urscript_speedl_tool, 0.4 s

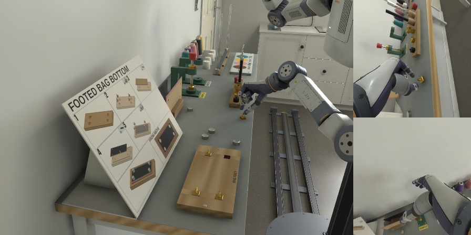R 118 56 1393, -53 57 -62, -71 11 70, 96, tips 15 -12 123, 21 106 124, 4 106 125, -13 107 122, -28 104 102. L 262 474 1073, -51 85 -10, 33 9 -94, 8, tips 15 -30 124, 15 -63 125, 6 -43 74, -10 -40 66, -22 -39 60. Base. Camera 515, 1 43 90, 100 -2 0

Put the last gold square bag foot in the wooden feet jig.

speedl(in_tool([0.000, 0.000, 0.000, 0.00, 0.00, 0.00]), a=5) # right
rq_move(0) # right
set_thumb([0.000, 0.000, 0.000]) # right
set_index([0.000, 0.000, 0.000]) # right
set_middle([0.000, 0.000, 0.000]) # right
set_ring([0.000, 0.000, 0.000]) # right
set_little([0.000, 0.000, 0.000]) # right
speedl(in_tool([0.020, -0.002, 0.034, 0.08, 0.03, 0.12]), a=5) # left
rq_move(232) # left
set_thumb([0.000, 0.000, 0.000]) # left
set_index([0.000, 0.000, 0.000]) # left
set_middle([0.000, 0.000, 0.000]) # left
set_ring([0.000, 0.000, 0.000]) # left
set_little([0.000, 0.000, 0.000]) # left
set_base([0.000, 0.000, 0.000])
